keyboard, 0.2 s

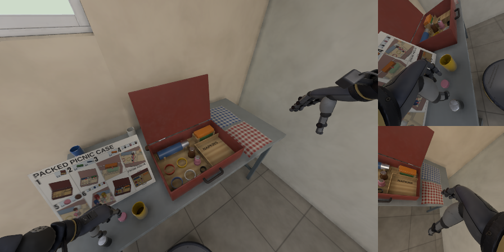R 394 264 334, 0 100 0, -5 0 100, 96, tips 15 -12 123, 21 106 124, 4 106 125, -13 107 122, -28 104 102. L -311 631 115, 7 100 -2, -54 2 -84, 31, tips 15 -15 124, 14 -79 125, 6 -43 74, -10 -40 66, -21 -39 59. Base. Head -3 42. Camera 733, 0 67 75, 100 0 0

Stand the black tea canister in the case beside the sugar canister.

L> a22 f13 s28 e1 j3
